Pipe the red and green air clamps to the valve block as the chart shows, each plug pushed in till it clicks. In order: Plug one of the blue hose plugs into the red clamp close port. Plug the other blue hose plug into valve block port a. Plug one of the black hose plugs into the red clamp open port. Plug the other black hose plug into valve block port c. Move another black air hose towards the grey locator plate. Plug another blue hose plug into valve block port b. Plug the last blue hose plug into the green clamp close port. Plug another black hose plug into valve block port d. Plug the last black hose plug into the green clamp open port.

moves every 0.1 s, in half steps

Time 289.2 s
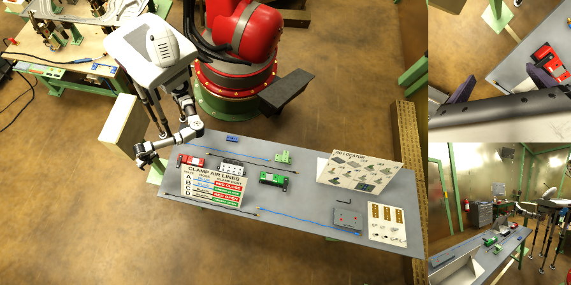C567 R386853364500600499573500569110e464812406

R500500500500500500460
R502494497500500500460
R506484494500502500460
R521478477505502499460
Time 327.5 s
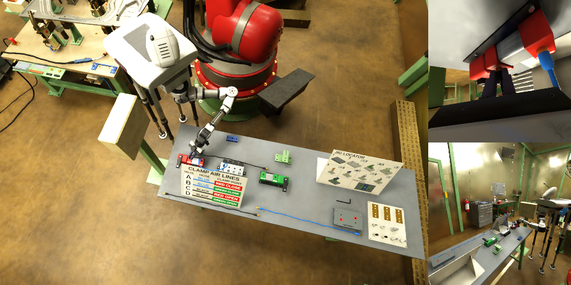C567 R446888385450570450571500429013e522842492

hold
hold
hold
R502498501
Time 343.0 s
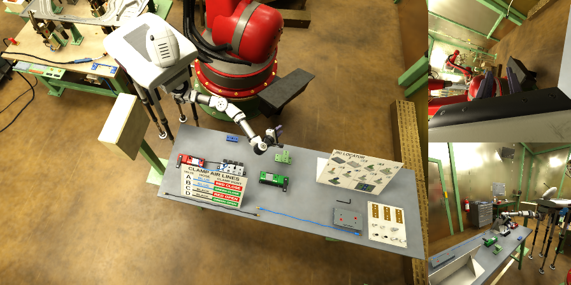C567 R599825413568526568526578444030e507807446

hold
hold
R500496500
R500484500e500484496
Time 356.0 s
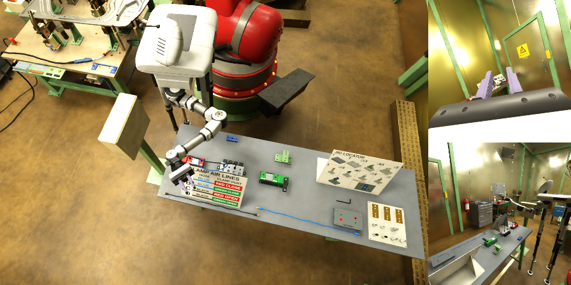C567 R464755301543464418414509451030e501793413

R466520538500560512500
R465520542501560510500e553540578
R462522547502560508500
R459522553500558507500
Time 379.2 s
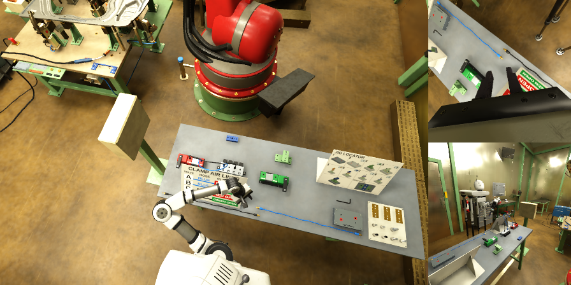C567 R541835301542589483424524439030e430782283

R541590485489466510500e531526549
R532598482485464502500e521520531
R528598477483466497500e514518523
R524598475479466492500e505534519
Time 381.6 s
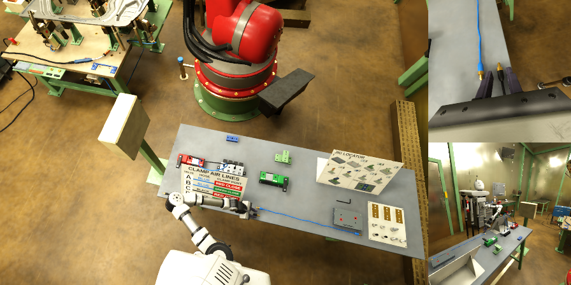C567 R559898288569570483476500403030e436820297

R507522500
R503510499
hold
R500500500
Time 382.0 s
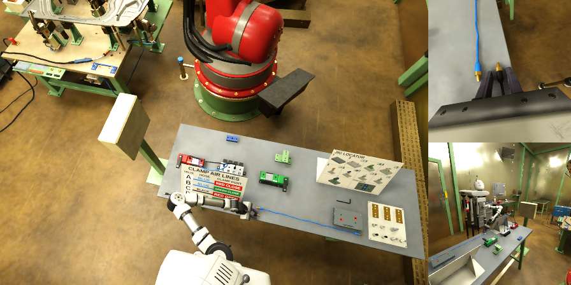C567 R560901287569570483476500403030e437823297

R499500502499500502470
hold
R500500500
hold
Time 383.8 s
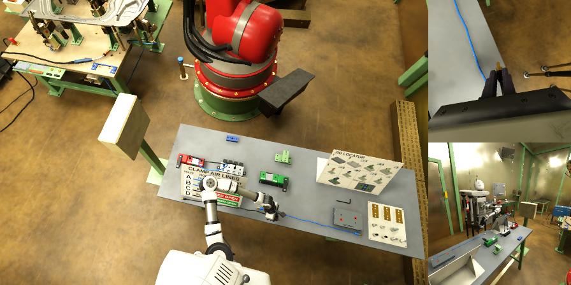C567 R590887280541585467459485410013e486810319

R610490475499504506500
R610492475500502504500
R611494473499502502500
R611496473499500502500
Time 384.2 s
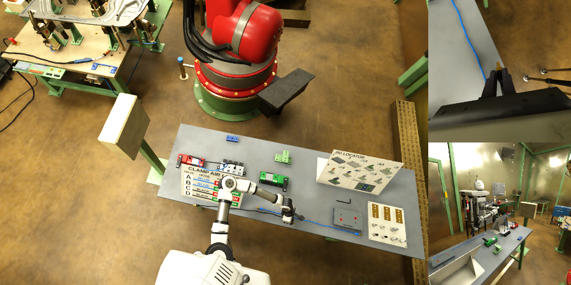C567 R616884274535587464457481412013e511811318

R613498474498498499500
R613500474499496497500
R613504474500494496500
R615506475502492492500
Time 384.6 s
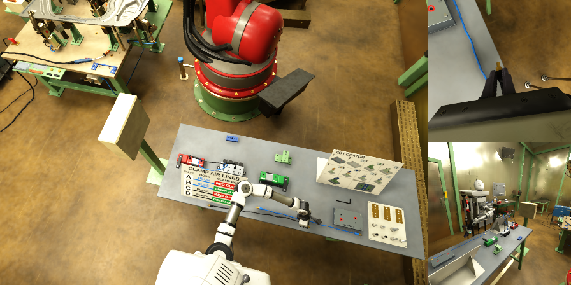C567 R640884269536586464458480411013e533815312

R615508475502492489500
R615510475502490489500
R617512476503488488500
R617514476503488483500
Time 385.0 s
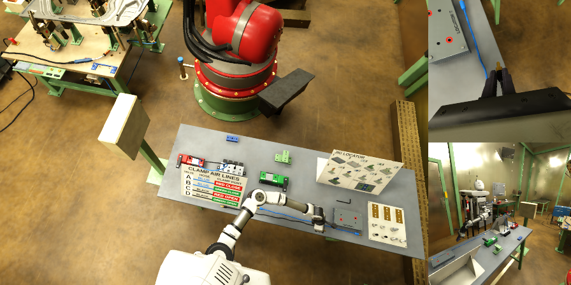C567 R661886264543584467462483409013e551819300

R616520478505486480500
R613524479506486478500
R606528479507484476500
R592532483510484476500
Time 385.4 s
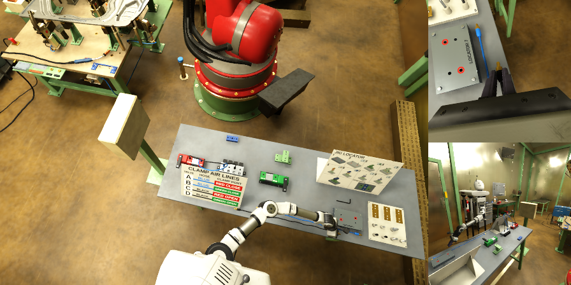C567 R687891258558578474470491405013e566826285

R567534489511486478500
R541532494509490482500
R521520501505496487500
R507510504
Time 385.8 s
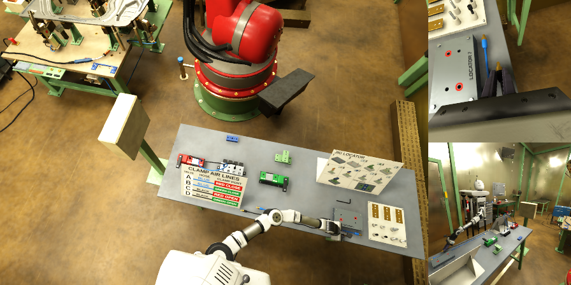C567 R697897256568571483476500403013e571830277

hold
R499502502500498500500
hold
hold
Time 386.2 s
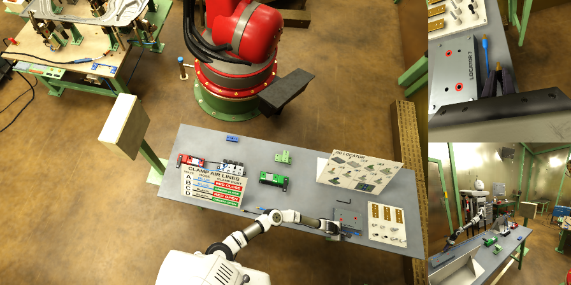C567 R697898256569571483477500403013e571830277

hold
R500506500
R500512500
R500514500
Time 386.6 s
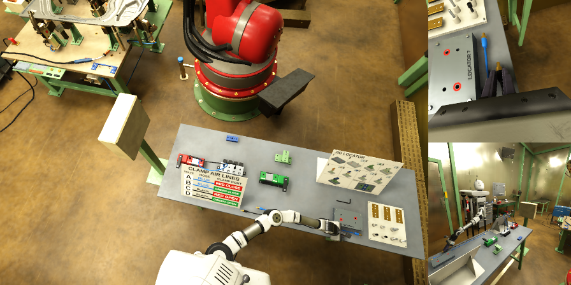C567 R697899256569571483477500403013e571831276

R499510502
hold
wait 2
R500500500500500500513
hold
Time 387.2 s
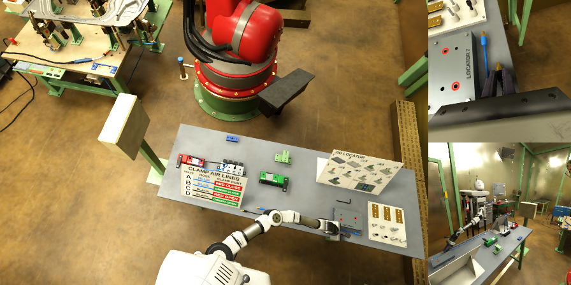C567 R697900256569571484477500403013e571832276

hold
hold
hold
hold
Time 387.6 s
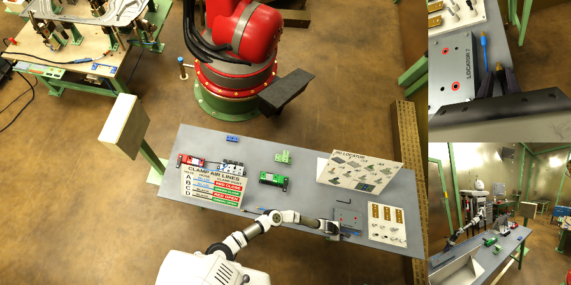C567 R697900256569571484477500403026e571832276

R500492500
R500478500
R502456501490502497500
R505436503473502491500
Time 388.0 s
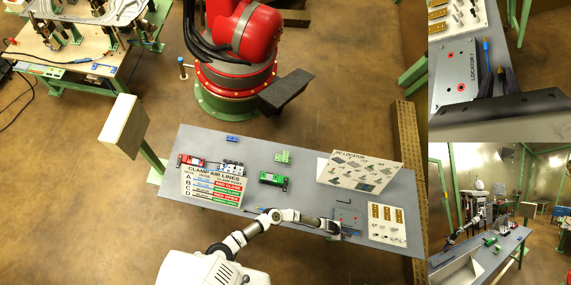C567 R697894256570569480476496403026e570830278

R506424506457504486504
R507418509447504483500
R507416511441502481500
R508416514439502482500
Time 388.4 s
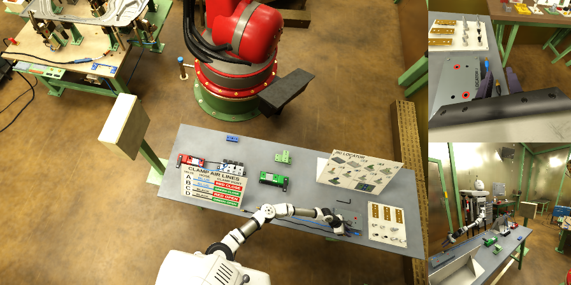C567 R698879258576551459473468409030e564838283

R510418515439500485500
R510424515440498488500
R509430517439494489500
R508436521439492494500
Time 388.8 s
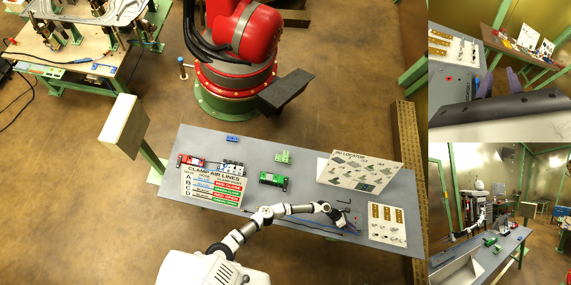C567 R700862262581519444470432434030e564844280

R508442521438492498500
R508446521440490504500
R508456526440486506500
R507464527441484509500
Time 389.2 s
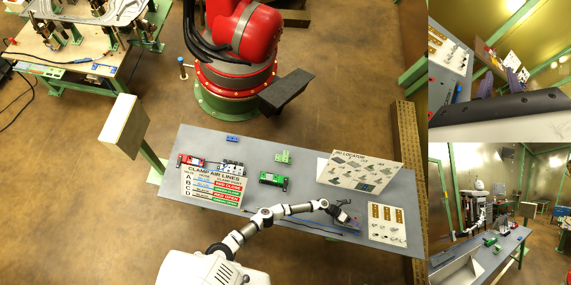C567 R702851267585497447476409466030e564847278

R506474529442482515500
R506480529445482518500
R503486530446480521500
R501494529447478522500
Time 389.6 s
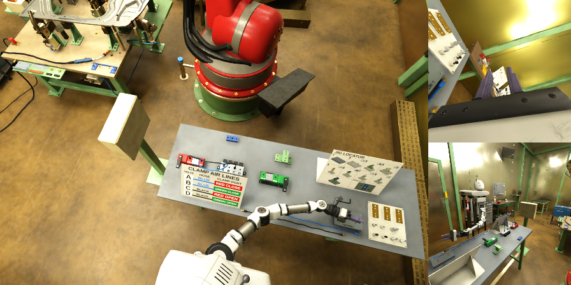C567 R703847272591491460489401498030e560851280

R499502530450476526500
R498508527451476527500
R494512526453476528500
R491520527453474528500
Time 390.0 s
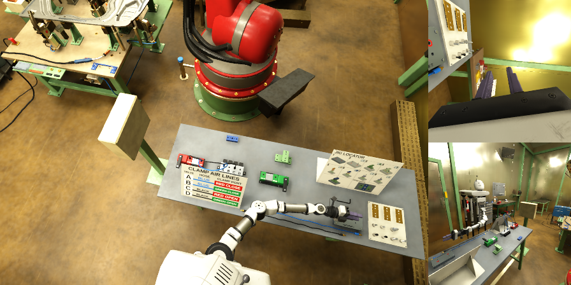C567 R702849278598497479505406533030e555848288

R483526529455470529500
R476534528458466531500
R465538528462462533500e490400541
R452542525468458534500
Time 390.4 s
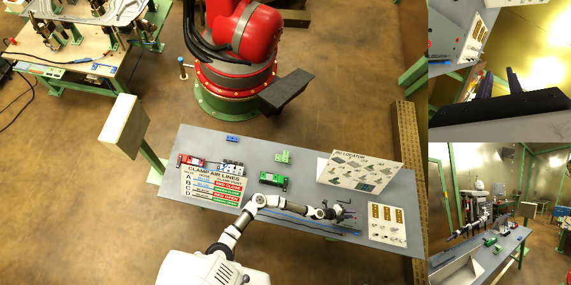C567 R698854284599514501511422562030e552831298

R434546521475456534500
R416544520484452535500
R399542514490454536500e483436518
R386536511497458540500e484440516
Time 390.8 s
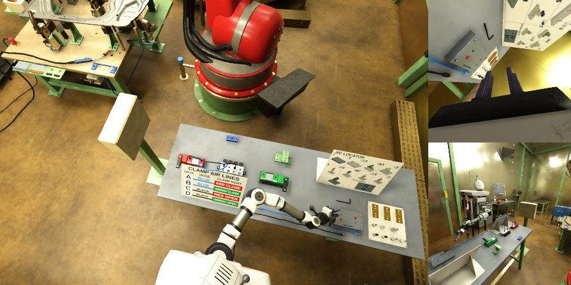C567 R678865288585542531504435576030e548818303

R383530509500462542500e484444511
R379526507504466544500e486450508
R380522506504472544500e488450504
R379522505502476548500e485458505
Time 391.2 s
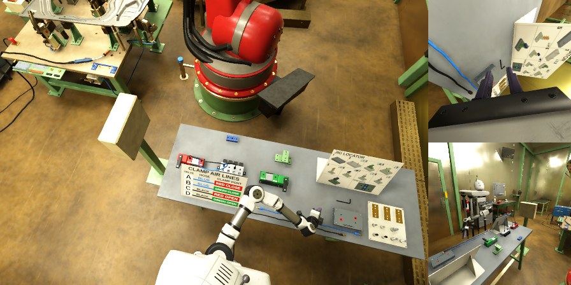C567 R652871290559564549507435576030e544807305

R379516507500478551500e486458503
R379518507499480553500e486466503
R379518507495482555500e485476505
R379518507492484556500e485480505
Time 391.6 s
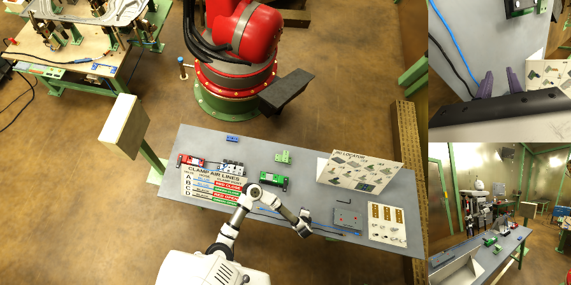C567 R626875292524581554519442579030e540800307

R379518507489484558500e484486507
R383520509486484559500e487496506
R387518510482484557500e486504508
R392520510481486556500e488516509
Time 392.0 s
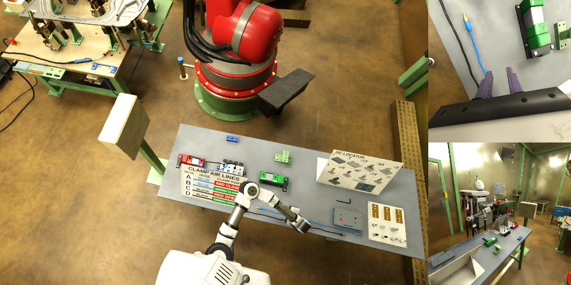C567 R601879294483587546530460587030e537798308

R395522512478486557500e490518508
R398524511478484557500e496502502
R407524512478484552500e505492496
R418524509477484547500e511492493
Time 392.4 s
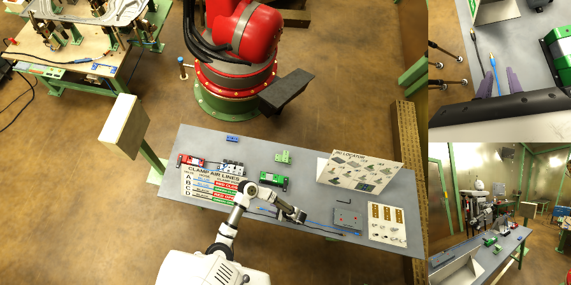C567 R579885297446579529530486594030e535799309

R435524508479486539500
R454524507486490527500
R471522506491496515500
R486514503496498507500
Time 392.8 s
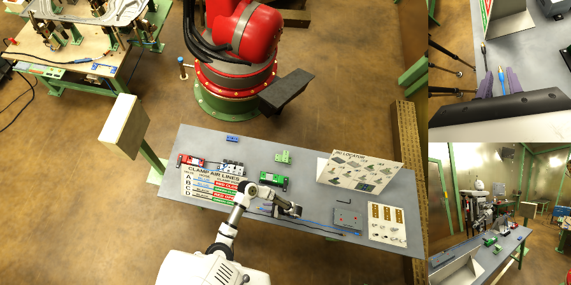C567 R570889298432571518526500597030e535802310

R497506501
hold
hold
hold
R499520497
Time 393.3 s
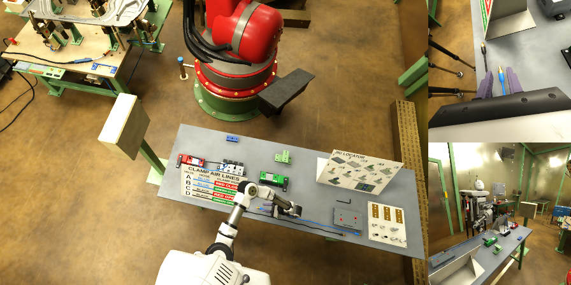C567 R570890298431570518525500597030e535803310

R498538496
R494548499e508522498
R492546502e505520499
R492536502
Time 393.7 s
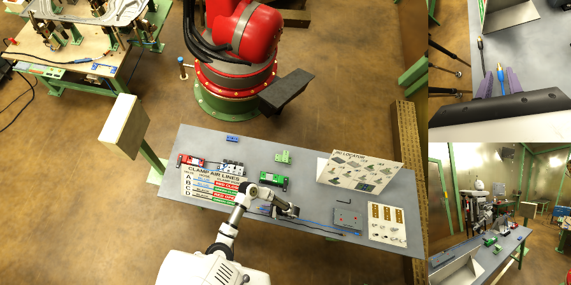C567 R569898298431570518525500597030e537808310

R493526500
R496512502
hold
hold
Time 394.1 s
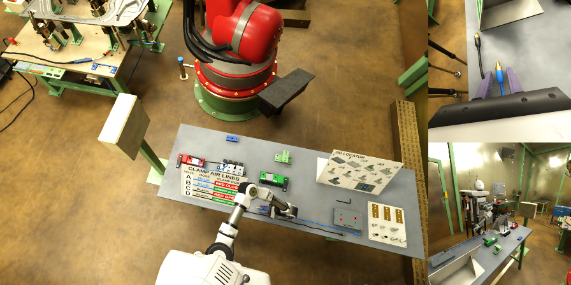C567 R568902298431570518525500597030e537810310

R500500500501500498470
hold
hold
hold
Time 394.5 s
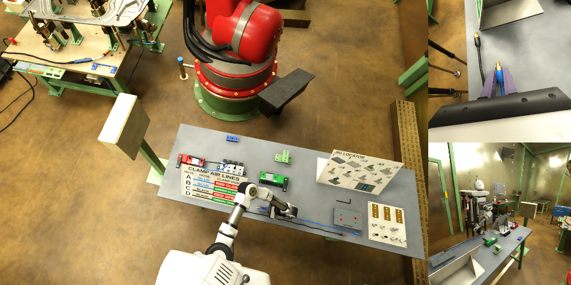C567 R568902298432571518525499597016e536810310

hold
hold
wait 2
R500484500
R501468503496502500500
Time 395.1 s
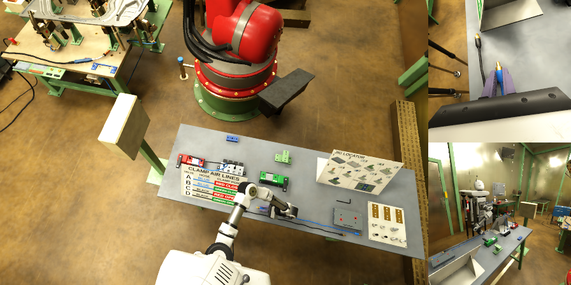C567 R568900298432571518525500597014e536809310

R503454511483512501500
R503450523467522501500
R500450531458530500500e461472514
R495454536454534498500e454468515
